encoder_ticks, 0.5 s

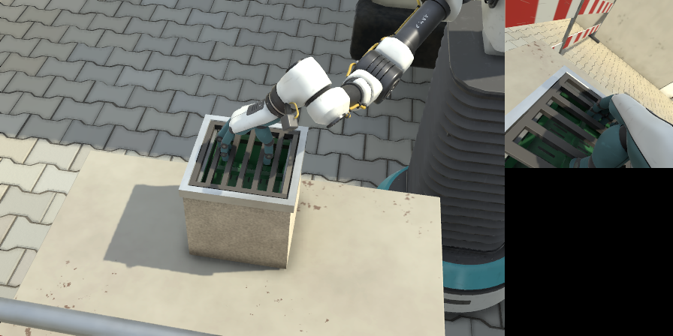R joints 65 32 58 -16 -98 60, 563 -609 225, 6 -2 -100, 3 -100 2, 71, tips 16 5 125, 20 91 126, 4 90 126, -12 90 122, -27 86 110. Torso joints 233. Base. Camera 1473 -438 1145, -69 -12 -72, -18 98 0
2789,2411,2710,1866,935,2728,71,16,5,125,20,91,126,4,90,126,-12,90,122,-27,86,110,233,0,0,2048

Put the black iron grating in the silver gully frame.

2804,2412,2713,1863,922,2718,79,15,-1,125,21,93,125,4,93,125,-12,95,122,-27,95,108,233,0,0,2048
